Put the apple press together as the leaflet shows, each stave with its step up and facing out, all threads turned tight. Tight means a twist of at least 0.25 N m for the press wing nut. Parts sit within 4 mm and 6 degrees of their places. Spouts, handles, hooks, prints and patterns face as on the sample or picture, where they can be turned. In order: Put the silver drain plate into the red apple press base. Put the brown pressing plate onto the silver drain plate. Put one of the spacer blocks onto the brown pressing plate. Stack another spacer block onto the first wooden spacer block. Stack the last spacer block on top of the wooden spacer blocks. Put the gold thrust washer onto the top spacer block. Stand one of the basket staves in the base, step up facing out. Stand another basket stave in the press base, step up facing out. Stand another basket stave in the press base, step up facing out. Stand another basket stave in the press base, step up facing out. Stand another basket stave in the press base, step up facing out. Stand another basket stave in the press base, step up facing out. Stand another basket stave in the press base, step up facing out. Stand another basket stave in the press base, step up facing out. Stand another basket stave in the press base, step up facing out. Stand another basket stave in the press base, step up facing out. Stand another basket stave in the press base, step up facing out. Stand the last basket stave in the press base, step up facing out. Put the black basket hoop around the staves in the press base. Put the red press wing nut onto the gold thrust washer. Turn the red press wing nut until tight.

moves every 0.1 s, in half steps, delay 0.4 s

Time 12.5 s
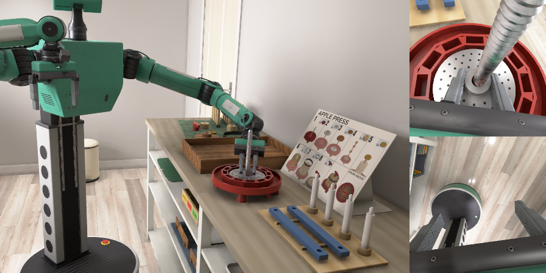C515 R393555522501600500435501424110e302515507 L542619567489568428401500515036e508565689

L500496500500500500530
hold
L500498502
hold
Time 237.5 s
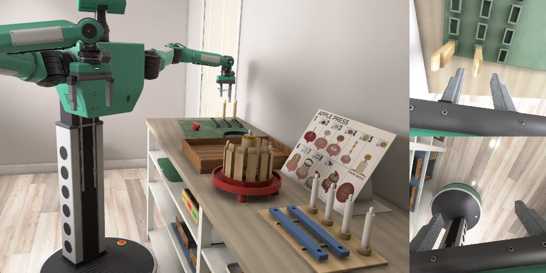C515 R419555524500600500437501423110e328515507 L534591841499600500402499483040e454526795

L498538500e506522501
L496526499
L498516500
hold
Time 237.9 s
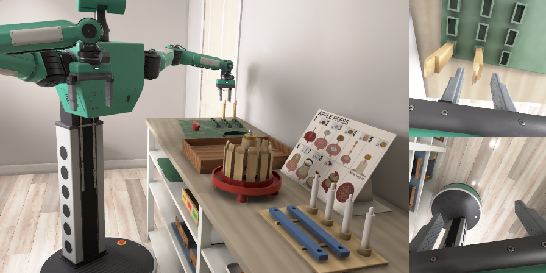C515 R419555524500600500437501423110e328515507 L533599842500600500402500483040e454529795

L498500500
hold
L496498499500502500460
hold
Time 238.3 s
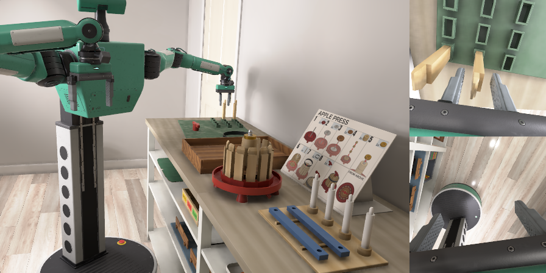C515 R419555524500600500437501423110e328515507 L533605842500600500401500483040e455532795

hold
hold
hold
hold
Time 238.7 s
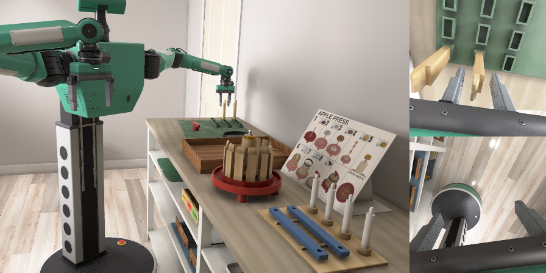C515 R419555524500600500437501423110e328515507 L533606841500600500401500484017e455532795

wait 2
L498482500
L498464500
L498440491
L497426477500502498500
L496438446499508498500e464474504
